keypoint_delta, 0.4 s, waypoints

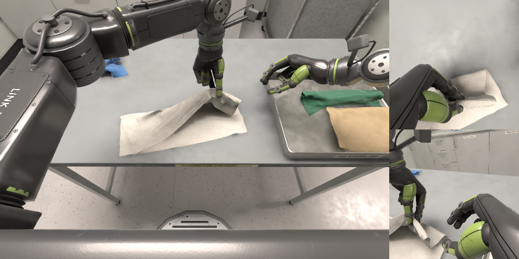R 206 379 380, -73 67 -14, -20 -1 98, 25, tips 15 27 125, 23 67 126, 6 67 125, -10 40 66, -21 39 60. L 68 415 384, 20 72 -66, 20 -69 -69, 0, tips 14 -39 125, 25 -52 126, 8 -52 126, -10 -43 56, -22 -42 51. Base. Head 0 58. Camera 1325, 0 85 53, 100 0 0

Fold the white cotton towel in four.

R500498499503501488498500513t500493500i500508500m500507500r500501500l499500500 L498494498500501499498506506t503475489i496513495m498511494r500500500l500500500 E500500
